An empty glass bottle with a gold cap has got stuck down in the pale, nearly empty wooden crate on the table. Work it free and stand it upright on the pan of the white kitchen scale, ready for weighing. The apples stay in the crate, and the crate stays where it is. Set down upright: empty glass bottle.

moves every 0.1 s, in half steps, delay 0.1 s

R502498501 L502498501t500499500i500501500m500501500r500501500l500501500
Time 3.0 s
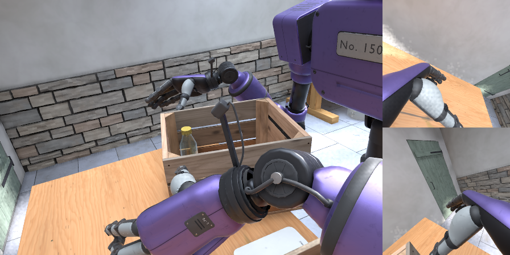C527 R458613535434551445431488572168t526482716i537682718m507683719r478684713l451681680e620665567 L467600364458544579576469558168t526518716i537318718m507317719r478316713l451319680e620569250

L504492511t500491501i500509501m500509500r500509500l500506504
L506484525t500488501i500515501m500512500r500512500l500508504
L509470547496502502500t500485501i500513500m500512500r500512500
L512460567490504503500t500487500i500511500m500512500r500512500
L512452583484508505500t500488500i500512500m500512500r500512500e435468536
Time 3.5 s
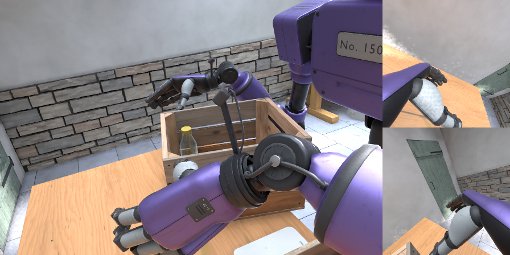C527 R458613535434551445431488572168t526482716i537682718m507683719r478684713l451681680e620665567 L468595371458545579576470557143t527502718i537335719m507331719r478330713l451328684e617569251

R503500502 L512450593477512507500t500488500i500512500m500512500r500512500l500501501e428456541
L512452593471516508500t500487500i500512500m500512500r500512500e426452547
L513454588468518509500t500489500i500512500m500512500r500512500l501504502e431450548
L513460585470518510500t500490500i500512500m500512500r500512500l501508504e434450550
L513464585471516508500t500491500i500512500m500512500r500512500l501509504e437452553
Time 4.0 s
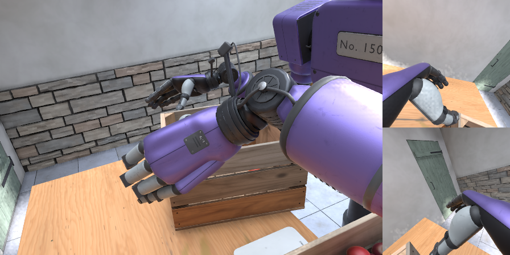C527 R458613535433551445432488572168t526482716i537682718m507683719r478684713l451681680e620665567 L472584393463561570584490553104t527483718i537355719m507351719r478351713l452331686e600557261

L513466588471516508500t500491500i500512500m500512500r500512500l500508503e438452558
L513466588470516510500t500491500i500512500m500512500r500512500l500509503e441450561
L515472589470516510500t500492500i500505500m500512500r500512500l500515502e443452565
L515474589473516509500t500492500i500505500m500505500r500505500l500515501e447456566
Re478502496 L515478589473516509500t500499500i500501500m499500500r500504500l500511500e451454571
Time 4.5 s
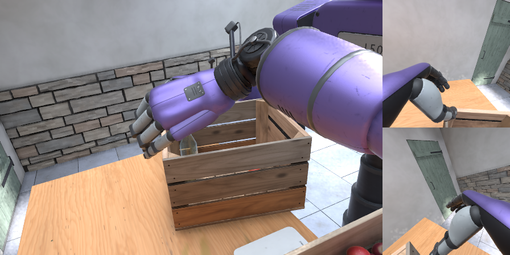C527 R458613535434551445432488572168t526482716i537682718m507683719r478684713l451681680e620665567 L475577416467576556591511539072t526469718i537371719m507371719r478371713l452351692e584540277

L515480589470516510500t500497499i500506499m500502499l500513500e453454575
L515476592472516511500t500498500i500501500m500503500l500502500e457454576
L518490592470516510500t500497500l500507500e461460578
L515494592472516511500t500497500l500503500e464466580
L515490592473516509500t500493499i500504499m500502499l500507500e466468587
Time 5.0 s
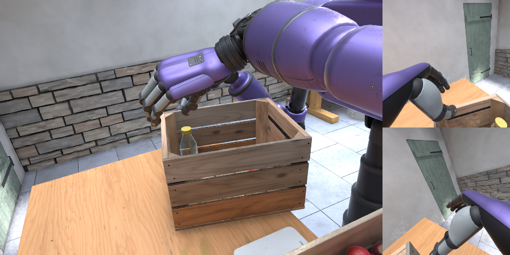C527 R458613535433551445432488572168t526481716i537682718m507683719r478684713l451681680e620665567 L478574439467587537594528519064t527464717i537374719m507374719r478373713l452365691e572524300

L518492592473516509500t500498500i501500500m500501500l500502500e470470588
L518498592473516512500t500496500i500502500m500501500l500502500e475472589
L517502596475514513500t500502501i500498501m500499501e477478593
L518506602477514510500m500499500e479484600
L520514606482512507500e480498598
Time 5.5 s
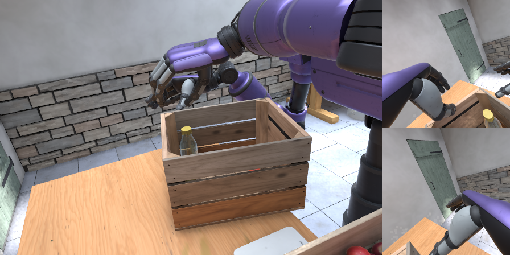C527 R458613535434551445431488572168t526481716i537682718m507683719r478684713l451681680e620665567 L482575463463591517592538497060t527461718i537375720m507374719r478373713l452369691e564510327

L518520605490508507500e481514591
L515532592e479536580
L513540575502502504500e474572553
L510542556e474588531
L506538535
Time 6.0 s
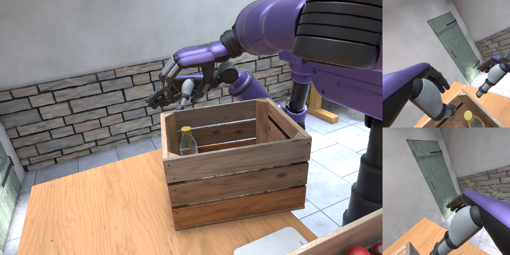C527 R458613536434551445431488572168t526481716i537682718m507683719r478684713l451681680e620665567 L486583487462592510591539489062t527462718i537374720m507374719r478373713l452369691e560512355

L503522515
L503508502
L503500500
hold
hold
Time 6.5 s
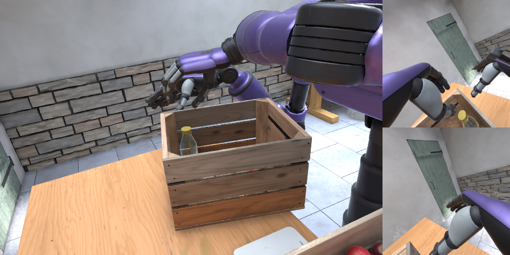C527 R458613535434551445431488572168t526481716i537682718m507683719r478684713l451681680e620665567 L486588491461591512591541489062t527462718i537374720m507374719r478373713l452369691e558520358

hold
L503496500
L504496501
L504496501
hold
